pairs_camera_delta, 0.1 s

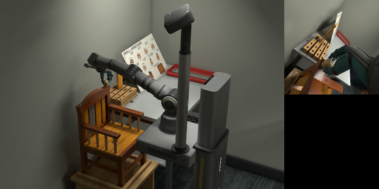R -217 -79 2797, 0 88 48, 61 -38 70, 30, tips 12 18 105, 18 61 106, 3 60 105. Base. Camera 1782, 0 -88 -47

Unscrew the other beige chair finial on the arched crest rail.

position x=+0 y=+1 z=-1 rotation rx=+0.1 ry=+0.2 rz=-0.4 thumb thumb_x=+0 thumb_y=+0 thumb_z=+0 index index_x=+0 index_y=+0 index_z=+0 middle middle_x=+0 middle_y=+0 middle_z=+0 | base forward=+0 left=+0 turn_left=+0.0
